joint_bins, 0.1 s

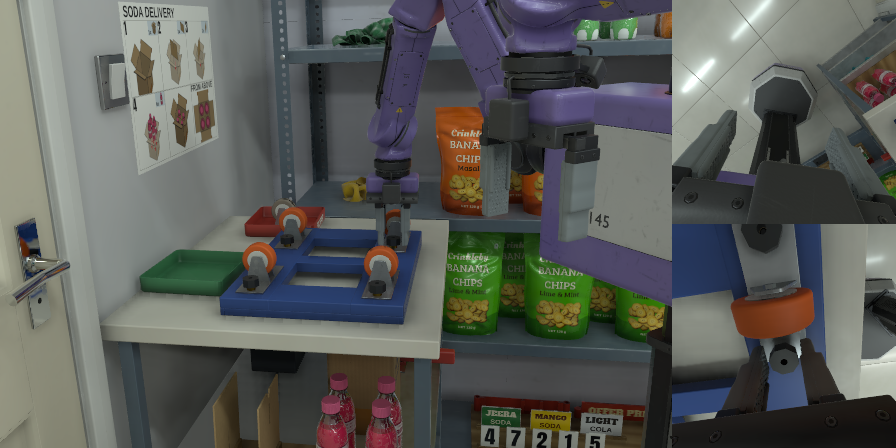R joints 158 8 -73 139 47 -38 -148, 153 -512 58, 0 0 -100, -80 61 0, 34. L joints 143 29 72 112 104 101 -138, 356 47 265, 0 0 -100, 0 -100 0, 94. Torso joints 733. Base. Camera 822 514 447, -45 -85 -28, -88 48 -3

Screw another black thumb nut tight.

127 128 128 128 129 128 127 92 128 128 128 128 128 128 128 255 128 128 128 128
